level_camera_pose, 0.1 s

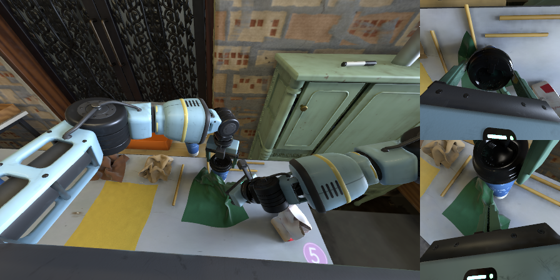R 72 518 261, -42 77 49, 76 -1 65, 2. L 46 478 349, -1 100 0, 96 1 -29, 96. Base. Head 3 45. Camera 629, 0 71 71, 100 0 0
R518629315458577549576499565002 L511620337499600500596501471096 B500500500 E500500

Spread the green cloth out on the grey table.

R515630314463577553582499557000 L511619337499600500592501460093
